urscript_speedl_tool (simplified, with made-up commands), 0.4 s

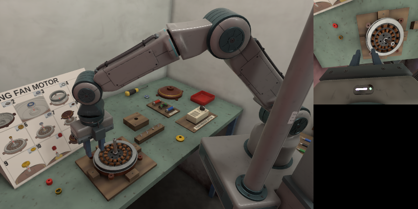R -172 451 473, -5 100 6, 73 0 68, 33. Camera 590, 3 51 86, 100 -5 0

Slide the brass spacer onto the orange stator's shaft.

speedl(in_tool([0.024, -0.171, 0.154, 0.05, 0.10, -0.37]), a=5)
rq_move(179)
